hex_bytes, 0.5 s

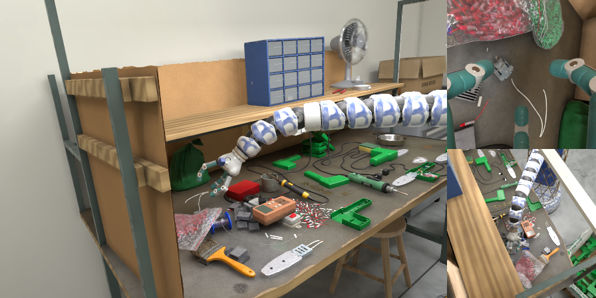R -90 431 1037, -74 67 -4, -36 -35 87, 68, tips 0 -42 147, 36 21 146, -36 21 147. Camera 555, -2 27 96, 100 9 0

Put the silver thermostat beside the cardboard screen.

7A57F6A2782B82B7BB865800800800800800800800800800
